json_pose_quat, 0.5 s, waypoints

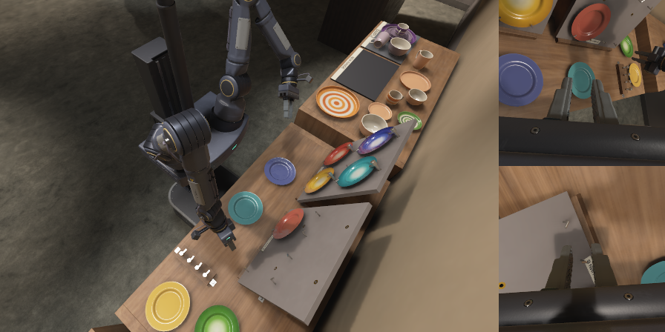R 451 -283 187, 48 -6 -88, -84 28 -47, 22. L 313 258 368, 51 -62 -59, -20 -76 62, 22. Base. Camera 589 -441 1147, -27 43 -86, 78 62 6
{"right": {"position": [0.451, -0.283, 0.187], "rotation": [0.181, -0.575, 0.780, -0.169], "gripper": 0.022}, "left": {"position": [0.313, 0.258, 0.368], "rotation": [0.349, 0.893, 0.000, 0.285], "gripper": 0.022}, "base": [0.000, 0.000, 0.000]}

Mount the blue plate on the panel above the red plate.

{"right": {"position": [0.340, -0.440, 0.131], "rotation": [0.159, -0.429, 0.842, -0.287]}, "left": {"position": [0.305, 0.288, 0.170], "rotation": [0.310, 0.908, 0.243, 0.143]}}
